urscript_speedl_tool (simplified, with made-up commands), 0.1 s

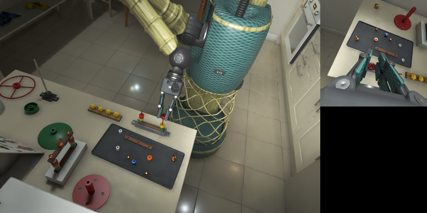R 92 675 551, -18 82 -55, -95 0 31, 20. Base. Camera 818, 8 75 66, 99 -11 0

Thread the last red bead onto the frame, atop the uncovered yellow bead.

speedl(in_tool([-0.018, -0.005, 0.027, 0.00, 0.00, 0.00]), a=5)
rq_move(255)
set_base([0.000, 0.000, 0.00])
